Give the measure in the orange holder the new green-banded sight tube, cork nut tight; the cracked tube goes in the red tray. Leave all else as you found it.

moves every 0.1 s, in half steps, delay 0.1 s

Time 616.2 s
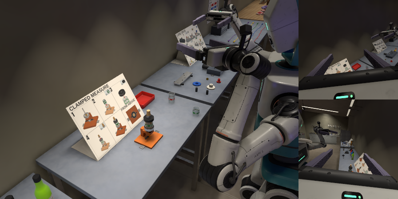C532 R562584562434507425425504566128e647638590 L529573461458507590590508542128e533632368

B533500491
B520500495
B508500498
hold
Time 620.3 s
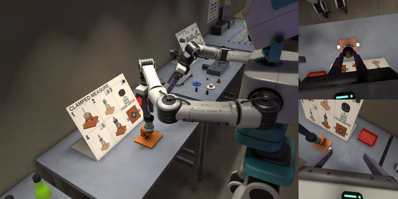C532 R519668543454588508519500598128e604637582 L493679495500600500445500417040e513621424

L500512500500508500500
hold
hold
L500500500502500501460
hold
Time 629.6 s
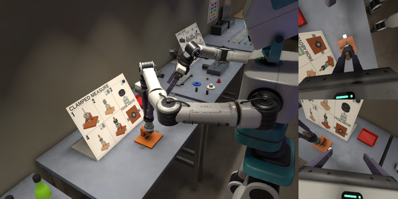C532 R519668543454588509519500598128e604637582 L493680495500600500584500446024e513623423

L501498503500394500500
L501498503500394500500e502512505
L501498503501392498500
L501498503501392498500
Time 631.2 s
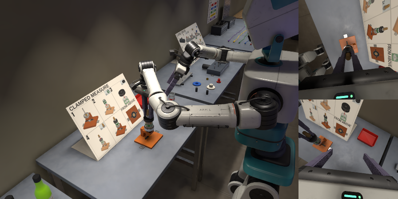C532 R519668543454588509519500598128e604637582 L493680495500600500412500547024e513628425

L502498501500438500509
hold
hold
L498500499500508500500
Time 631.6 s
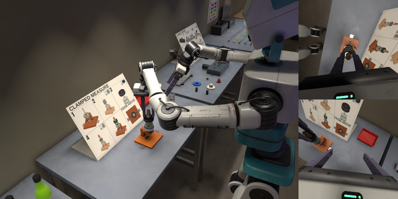C532 R519668543454588509519500598128e604636582 L493679496500600500401500511034e513629425

L498500499500544500500
L498500499500584500500
L500500500500604500500
L500500500500606500500
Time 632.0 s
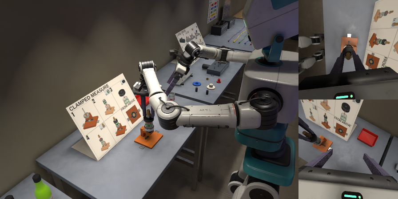C532 R519668543454588508519500598128e604637582 L493679496500600500414500552033e513628425

L500500500500606500500
L499500497500606500500
L498500499502606501500
L500500500502606501500
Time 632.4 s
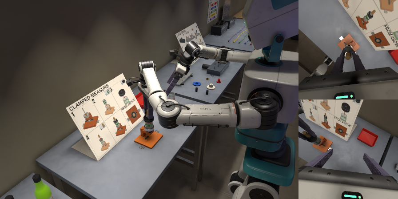C532 R519668543454588508519500598128e604637582 L493679495500600500478500598033e513626424

L500500500500606500500
L500500500500606500500
L500500500500606500500
L500500500500606500500
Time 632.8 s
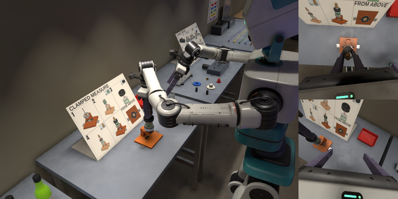C532 R519668543454588508519500598128e604637582 L493679495500600500563500578033e513625424

L500500500500606500500
L500500500502606501500
L500500500502606501500
L500500500500606500500
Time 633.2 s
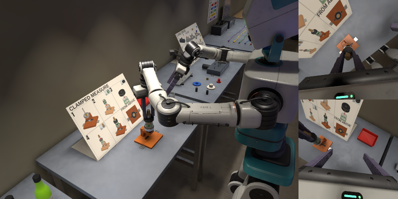C532 R519668543454588508519500598128e604637582 L493680495500600500598500518033e513624423

L500500500498606499500
L500500500500606500500
L500500500500606500500
L500500500500606500500
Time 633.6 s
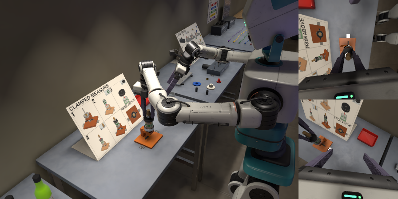C532 R519668543454588508519500598128e604637582 L493680495500600500581500442033e513623424

L502500501500606500500
L500500500500606500500
L500500500500606500500
L500500500500606500500
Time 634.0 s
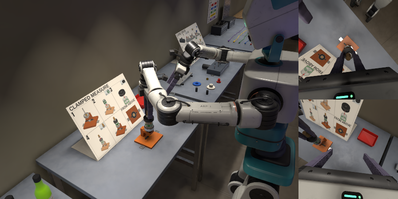C532 R519668543454588508519500598128e604637582 L493680495500600500514500401033e513622423

L500498500500606500500
L500498500500600500500
L500500500500562500500
L500500500500522500500
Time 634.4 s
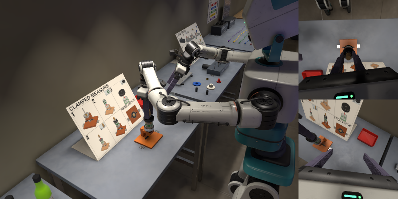C532 R519668543454588508519500598128e604637582 L493679495500600500443500418033e513621423

hold
L500500500500498500467
hold
hold
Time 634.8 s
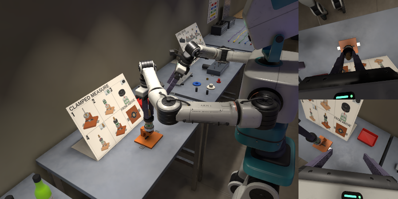C532 R519668543454588508519500598128e604637582 L493679495500600500441500420033e513621423

hold
hold
hold
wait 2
L501500503500456500500
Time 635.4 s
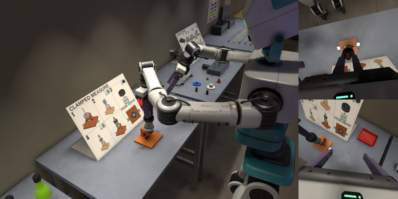C532 R519668543454588509519500598128e604637582 L493679495500600500444500417024e513621423

L501500503500412500500
L501500503500394500500
L501500503500392500500
L502500501500392500500
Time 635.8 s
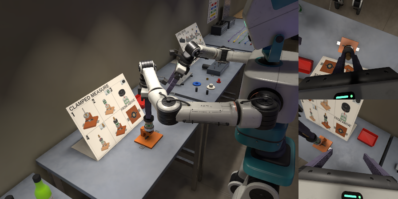C532 R519668543454588509519500598128e604637582 L493679495500600500509500400024e513622423

L502500501500394500500
L502500501500394500500
L502500501500394500500
L502500501500394500500
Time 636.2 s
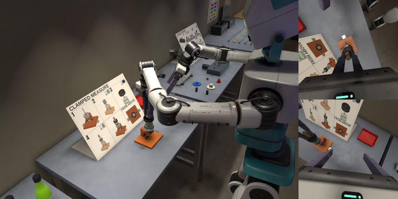C532 R519668543454588509519500598128e604637582 L493679495500600500584500446024e513622424

L502500501500394500500
L502500501500394500500
L502500501500392500500
L502500501500392500500
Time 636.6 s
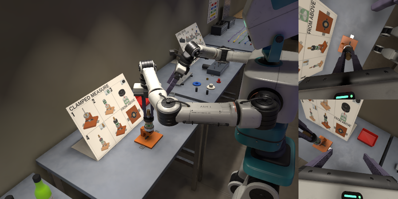C532 R519668543454588509519500598128e604637582 L493679495500600500599500514024e513623424

L502500501500394500500
L502500501500394500500
L502500501500394500500
L502500501500394500500
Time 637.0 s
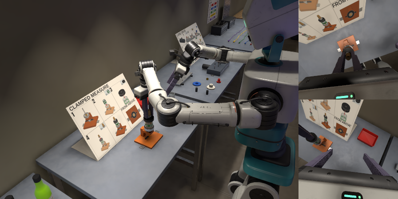C532 R519668543454588509519500598128e604637582 L493679495500600500559500581024e513624424

L502500501500394500500e502514501
L502500501500394500500
L502500501500394500500
L502500501500394500500
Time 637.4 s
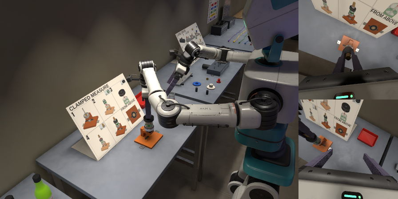C532 R519668543454588509519500598128e604637582 L493679495500600500473500596024e513626425

L502500501500394500500
L502500501500394500500
L502500501500394500500
L502500501500394500500
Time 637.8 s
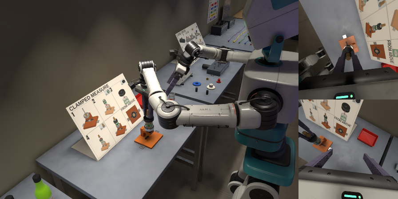C532 R519668543454588509519500598128e604637582 L493679495500600500417500556024e513627425

L501500503500400500510
L501500503500438500509
hold
L501500503500498500500
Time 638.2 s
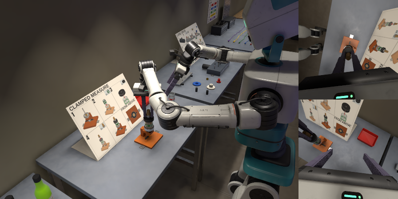C532 R519668543454588509519500598128e604637582 L493679495500600500401500511034e513628425

L500500500500500500500
hold
L499500497500508500500
L500500500500544500500
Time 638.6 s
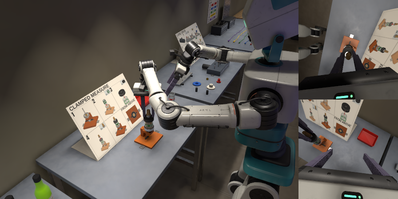C532 R519668543454588508519500598128e604637582 L493679495500600500401500513033e513628425

L500500500500584500500
L500500500500604500500
L500500500500606500500
L500500500500606500500
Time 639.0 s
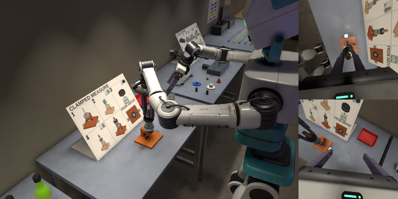C532 R519668543454588508519500598128e604637582 L493679496500600500434500575033e513627425

L500500500500606500500
L498500499502606501500
L498500499502606501500
L500500500500606500500
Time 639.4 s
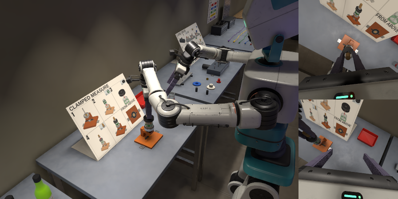C532 R519668543454588508519500598128e604637582 L493679495500600500518500598033e513626424

L502500501500606500500
L500500500500606500500
L498500499500606500500
L500500500500606500500
